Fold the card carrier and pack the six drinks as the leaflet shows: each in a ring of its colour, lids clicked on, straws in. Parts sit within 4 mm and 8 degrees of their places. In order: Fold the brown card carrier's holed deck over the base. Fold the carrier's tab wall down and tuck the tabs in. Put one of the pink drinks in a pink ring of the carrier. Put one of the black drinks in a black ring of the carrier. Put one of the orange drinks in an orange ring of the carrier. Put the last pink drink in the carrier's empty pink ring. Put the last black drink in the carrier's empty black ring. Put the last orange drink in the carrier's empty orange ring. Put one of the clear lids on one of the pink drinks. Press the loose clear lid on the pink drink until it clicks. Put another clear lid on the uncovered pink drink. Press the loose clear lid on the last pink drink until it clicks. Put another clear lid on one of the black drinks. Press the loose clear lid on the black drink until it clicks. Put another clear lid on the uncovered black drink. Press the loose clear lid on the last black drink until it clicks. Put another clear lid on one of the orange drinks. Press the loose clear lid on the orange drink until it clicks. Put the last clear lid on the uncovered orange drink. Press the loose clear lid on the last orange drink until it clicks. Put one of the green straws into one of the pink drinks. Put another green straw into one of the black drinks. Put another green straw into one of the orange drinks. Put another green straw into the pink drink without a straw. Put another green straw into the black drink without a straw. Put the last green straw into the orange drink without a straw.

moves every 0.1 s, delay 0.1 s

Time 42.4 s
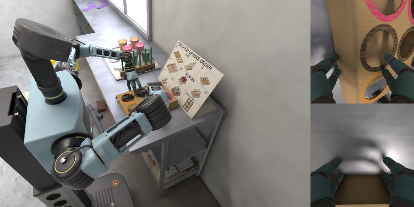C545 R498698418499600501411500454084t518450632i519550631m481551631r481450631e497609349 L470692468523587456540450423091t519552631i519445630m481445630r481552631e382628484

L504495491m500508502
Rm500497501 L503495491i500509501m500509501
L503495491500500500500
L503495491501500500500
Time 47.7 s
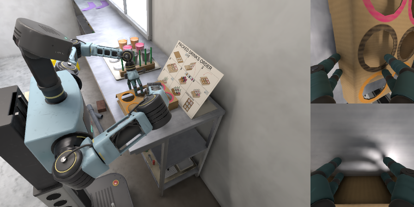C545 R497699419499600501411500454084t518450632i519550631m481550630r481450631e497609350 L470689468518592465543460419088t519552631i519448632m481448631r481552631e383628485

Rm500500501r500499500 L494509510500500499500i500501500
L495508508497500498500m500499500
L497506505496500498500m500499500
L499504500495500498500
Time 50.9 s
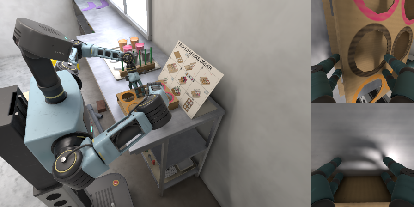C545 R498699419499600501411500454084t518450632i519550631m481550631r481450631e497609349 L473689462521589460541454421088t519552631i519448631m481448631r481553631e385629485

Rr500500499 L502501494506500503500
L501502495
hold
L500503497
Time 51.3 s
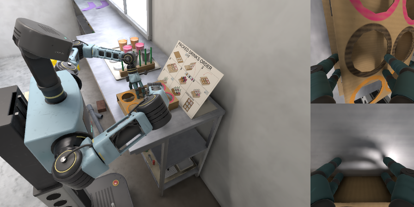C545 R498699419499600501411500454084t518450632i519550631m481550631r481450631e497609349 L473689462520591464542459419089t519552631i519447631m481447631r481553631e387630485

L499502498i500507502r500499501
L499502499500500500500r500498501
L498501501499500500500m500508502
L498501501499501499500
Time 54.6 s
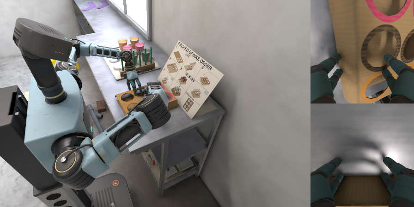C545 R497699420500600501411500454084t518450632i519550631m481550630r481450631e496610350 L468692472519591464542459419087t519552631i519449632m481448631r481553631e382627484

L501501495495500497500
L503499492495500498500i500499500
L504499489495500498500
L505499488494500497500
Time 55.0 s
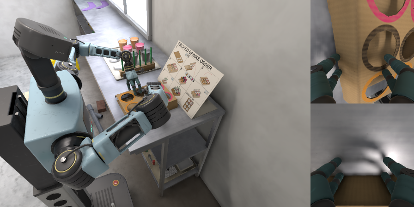C545 R497698420500600501411500454084t518450632i519550631m481550631r481450631e496610350 L468692471522589459541454421089t519552631i519447631m481446631r481553631e382627484

L505498488493500496500
L504498489494500497500i500502501m500503501
Rm500500499r500500499 L504497490i500503501m500504501
L503496491
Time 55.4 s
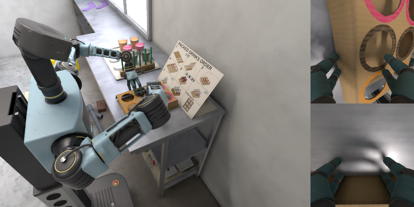C545 R497698420500600501411500454084t518450632i519550631m481550631r481450631e496610350 L470691469524586455540449424090t519552631i519445631m481445631r481553631e382627484

L503495491499500500500i500504501m500505501
L503495491500500500500i500505501m500506501
L503495491501500500500
L503496491502500501500i500505501m500506501
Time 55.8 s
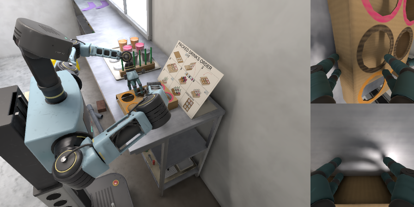C545 R497699420500600500411500454084t518450632i519550631m481550630r481450631e496610350 L471690467524586454540448424090t519552631i519446631m481446631r481553631e382628485

Rm500500501 L503497491i500506501m500507501
L503498492
Rr500499501 Li500506501m500507501
Li500506501m500507501
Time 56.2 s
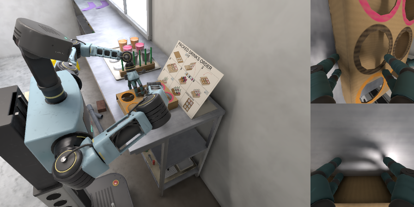C545 R497699419500600500411500454084t518450632i519550631m481550631r481450631e496610350 L471689465523587456540450423089t519552631i519446631m481446631r481553631e383628485

Li500506501m500507501
Li500507501m500507501
Lm500507501
Lm500507501
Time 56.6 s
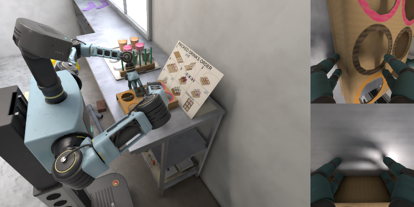C545 R497699419500600501411500454084t518450632i519550631m481550631r481450631e496609350 L472689465523587456540450423088t519552631i519447631m481447631r481553631e383628485

Lm500507501
Rm500499500
L502499494
L503498492501500500500
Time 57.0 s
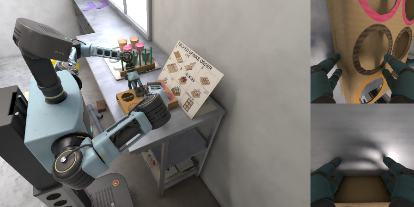C545 R497699419500600501411500454084t518450632i519550631m481550631r481450631e496609350 L472689465523587456540450423088t519552631i519448631m481448631r481553631e383628485

L504498490502500501500
Rr500500499 L505498489503500501500
L504499490504500502500
L503499491505500503500
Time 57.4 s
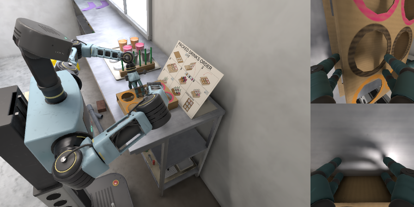C545 R497699419499600501411500454084t518450632i519550631m481550631r481450631e496609350 L473689463522588459541453422088t519552631i519448631m481448631r481553631e385629485

L502500493506500503500
L502501494506500503500
L501502495m500507500
Rm500500499 L501503496502501501500t500500501
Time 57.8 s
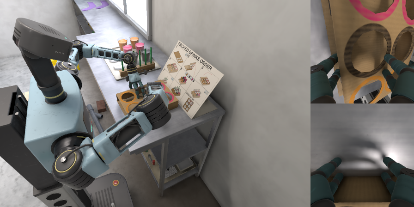C545 R497699419499600501411500454084t518450632i519550631m481550631r481450631e496610350 L473689462519591464543459419088t519552631i519448631m481448631r481553631e386630485

L500502498
L499502499500500500500
L498502500500500500500r500499501
L498502501499500499500r500498501
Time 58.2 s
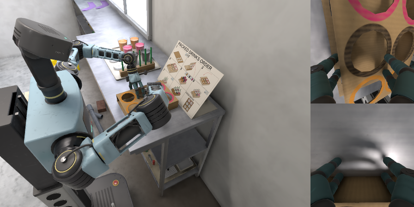C545 R497699419499600501411500454084t518450632i519550631m481550631r481450631e496610350 L473690462520591463542458420089t519553631i519448631m481448631r481554631e386630485

L497501502
Rr500500501 L497501503499500499500m500506501
Rm500500501 L497500502499500500500r500496500
L498500502499500500500
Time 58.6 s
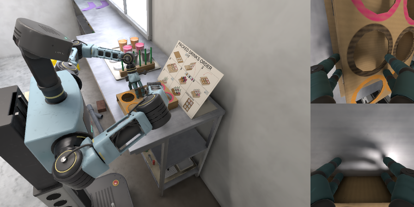C545 R497699420500600501411500454084t518450632i519550631m481550631r481450631e496610350 L472690464521590462542456420088t519553631i519448631m481449631r481554631e385629485

Lr500495501
L499500500
L499500499501500500500
Lm500505501
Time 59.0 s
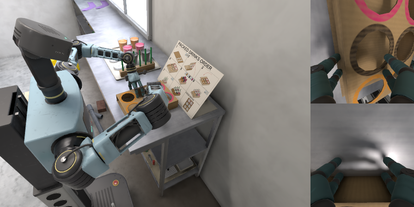C545 R497698420500600501411500454084t518450632i519550631m481550631r481450631e496609350 L472690464520590461542456420087t519552632i519449631m481449631r481554631e385629485

L499497500500500500500m500504501r500495500
L498495502498500499500i500504500
L497494504r500494500
Rr500501500 L496494505500500500500i500503500m500503501r500495501
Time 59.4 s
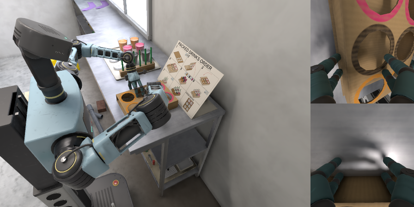C545 R497699420500600501411500454084t518450632i519550631m481550631r481450632e496610350 L471689465521589460542455421087t519552632i519450631m481450631r481551631e384628485

L496495505502501501500r500498500
Rr500501500 L496495505503501501500i500502500m500502501r500502500
Rr500501499 Lr500503500
Li500501500m500501500r500503500
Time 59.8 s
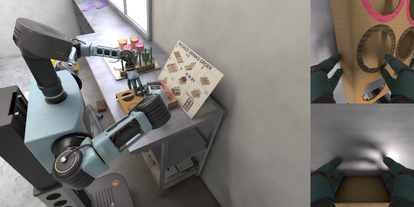C545 R497699420500600501411500454084t518450632i519550631m481550631r481450631e496610350 L470688467520590462542457420086t519552632i519450631m481450632r481550631e383628485

Rr500500499
hold
Rm500500499 Li500500501m500501500
Lm500501500
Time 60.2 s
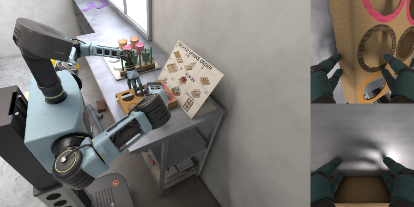C545 R497699420499600501411500454084t518450632i519550631m481550631r481450630e496610350 L470688468520591462542458420087t519552632i519449631m481449632r481551631e383628485

L500500498m500501500
L501500496m500501500
L502500494499500499500i500501500m500501500
Rr500499501 L504501491497500499500i500501500m500501500
L505501488496500498500m500501500
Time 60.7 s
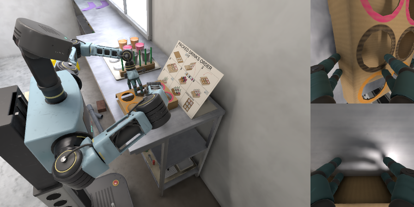C545 R497699420500600500411500454084t518450632i519550631m481550630r481450630e496610350 L470688467520590462542457420089t519552632i519447631m481447631r481552631e384628485

Rm500500501 L505502488496500498500
L504502489m500503500
L503502491499500499500i500505501m500504501
L502502493500500500500m500506501
